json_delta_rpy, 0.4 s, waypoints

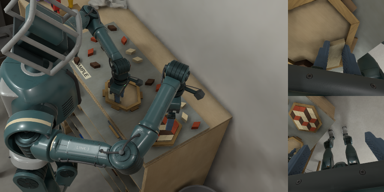R 476 -69 396, 0 0 -100, 0 -100 0, 110. L 300 260 52, 0 1 -100, -40 -91 -1, 26. Base. Camera 319 -927 1527, 5 63 -77, 100 3 8

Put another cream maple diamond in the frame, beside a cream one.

{"right": {"position": {"x": -0.1, "y": 0.0, "z": 0.0}}, "left": {"position": {"x": -4.9, "y": -2.2, "z": -7.3}, "grip": 0.19}, "base": {"forward": -0.1, "left": -0.1, "turn_left": 0.0}}
